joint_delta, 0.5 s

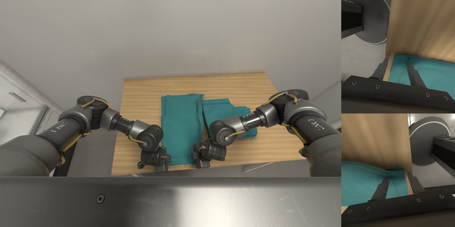R joints 63 26 -119 120 -46 -44 74, 290 -119 32, 6 23 -97, -99 -8 -8, 51. L joints 57 8 -112 114 -65 -49 102, 275 24 32, 10 -21 -97, 99 8 9, 52. Torso joints 873. Base. Head 0 58. Camera 119 0 755, 53 0 -85, 0 -100 0

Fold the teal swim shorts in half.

R495498489483526503478500 L486510498483535493459500 B500500500
